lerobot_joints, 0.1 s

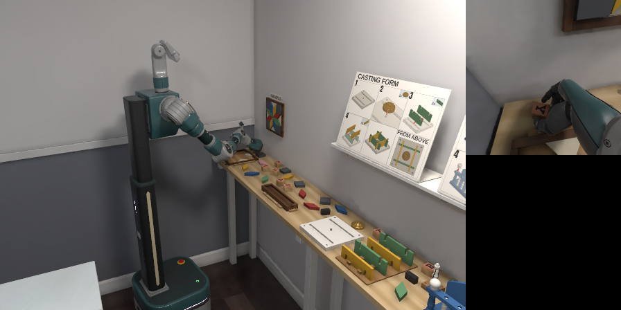R joints 40 1 -50 64 -8 -49 104, 700 105 28, 38 54 -75, 83 -56 1, 21, tips 15 22 124, 15 73 125, 6 43 74, -10 40 66, -21 39 59. Torso joints 779. Base. Camera -670 -1804 882, 50 79 -36, 84 -54 -2
{"j1.pos": 39.7, "j2.pos": 1.5, "j3.pos": -49.6, "j4.pos": 63.8, "j5.pos": -7.8, "j6.pos": -49.5, "j7.pos": 104.0, "grip.pos": 22, "thumb_x.pos": 15.0, "thumb_y.pos": 22.1, "thumb_z.pos": 124.1, "index_x.pos": 15.3, "index_y.pos": 73.0, "index_z.pos": 124.9, "middle_x.pos": 6.2, "middle_y.pos": 43.3, "middle_z.pos": 74.2, "ring_x.pos": -10.1, "ring_y.pos": 40.4, "ring_z.pos": 66.0, "little_x.pos": -20.9, "little_y.pos": 38.9, "little_z.pos": 59.2, "t1.pos": 779.1, "forward.pos": 0.0, "left.pos": 0.0, "turn_left.pos": 0.0}

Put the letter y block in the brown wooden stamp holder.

{"j1.pos": 39.7, "j2.pos": 1.5, "j3.pos": -49.6, "j4.pos": 63.8, "j5.pos": -7.8, "j6.pos": -49.5, "j7.pos": 104.1, "grip.pos": 18, "thumb_x.pos": 15.0, "thumb_y.pos": 25.1, "thumb_z.pos": 124.1, "index_x.pos": 15.3, "index_y.pos": 70.8, "index_z.pos": 124.9, "middle_x.pos": 6.2, "middle_y.pos": 43.4, "middle_z.pos": 74.2, "ring_x.pos": -10.1, "ring_y.pos": 40.4, "ring_z.pos": 66.1, "little_x.pos": -21.4, "little_y.pos": 38.8, "little_z.pos": 58.5, "t1.pos": 779.1, "forward.pos": 0.0, "left.pos": -0.1, "turn_left.pos": 0.0}
